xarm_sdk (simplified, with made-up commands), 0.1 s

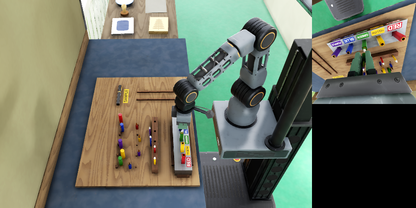R 362 178 157, 0 0 -100, 11 99 0, 12. Base. Camera 466 934 1088, 0 -68 -73, -100 0 -1
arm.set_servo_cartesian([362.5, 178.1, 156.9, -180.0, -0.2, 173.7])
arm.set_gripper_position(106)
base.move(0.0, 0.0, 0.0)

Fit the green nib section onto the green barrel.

arm.set_servo_cartesian([362.5, 179.1, 151.9, -180.0, -0.2, 173.7])
arm.set_gripper_position(71)
